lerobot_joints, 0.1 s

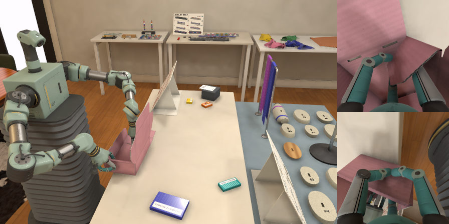R joints 61 59 -85 126 -147 67 84, 445 -198 35, 36 31 -88, -84 52 -16, 17, tips 0 -11 141, 7 0 138, -28 14 146. L joints 80 13 -102 83 -129 85 55, 536 13 16, 12 -3 -99, 99 9 12, 0, tips 0 5 146, 11 -2 145, -5 -4 145. Torso joints 348. Base. Camera 896 -1204 942, -13 86 -48, 99 14 -2
{"right_j1.pos": 61.2, "right_j2.pos": 58.9, "right_j3.pos": -85.2, "right_j4.pos": 125.5, "right_j5.pos": -146.9, "right_j6.pos": 67.5, "right_j7.pos": 83.9, "right_grip.pos": 12, "right_thumb_x.pos": 0.0, "right_thumb_y.pos": -11.1, "right_thumb_z.pos": 140.8, "right_index_x.pos": 6.8, "right_index_y.pos": 0.3, "right_index_z.pos": 138.4, "right_middle_x.pos": -28.3, "right_middle_y.pos": 13.8, "right_middle_z.pos": 146.0, "left_j1.pos": 80.4, "left_j2.pos": 12.7, "left_j3.pos": -101.8, "left_j4.pos": 83.1, "left_j5.pos": -128.8, "left_j6.pos": 84.6, "left_j7.pos": 55.0, "left_grip.pos": 0, "left_thumb_x.pos": 0.0, "left_thumb_y.pos": 5.2, "left_thumb_z.pos": 146.0, "left_index_x.pos": 11.5, "left_index_y.pos": -2.1, "left_index_z.pos": 144.6, "left_middle_x.pos": -5.5, "left_middle_y.pos": -3.8, "left_middle_z.pos": 144.9, "t1.pos": 348.5, "forward.pos": 0.0, "left.pos": 0.0, "turn_left.pos": 0.0}

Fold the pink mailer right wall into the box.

{"right_j1.pos": 58.6, "right_j2.pos": 61.9, "right_j3.pos": -83.0, "right_j4.pos": 123.9, "right_j5.pos": -139.5, "right_j6.pos": 57.7, "right_j7.pos": 80.2, "right_grip.pos": 1, "right_thumb_x.pos": 0.0, "right_thumb_y.pos": -2.1, "right_thumb_z.pos": 136.3, "right_index_x.pos": -3.8, "right_index_y.pos": -2.4, "right_index_z.pos": 132.2, "right_middle_x.pos": -0.9, "right_middle_y.pos": 0.9, "right_middle_z.pos": 132.3, "left_j1.pos": 78.3, "left_j2.pos": 12.4, "left_j3.pos": -102.3, "left_j4.pos": 81.4, "left_j5.pos": -128.9, "left_j6.pos": 83.2, "left_j7.pos": 54.5, "left_grip.pos": 0, "left_thumb_x.pos": 0.0, "left_thumb_y.pos": -6.0, "left_thumb_z.pos": 140.0, "left_index_x.pos": -2.9, "left_index_y.pos": 2.1, "left_index_z.pos": 138.8, "left_middle_x.pos": 6.0, "left_middle_y.pos": 3.2, "left_middle_z.pos": 137.7, "t1.pos": 347.8, "forward.pos": -0.1, "left.pos": -0.1, "turn_left.pos": 0.0}
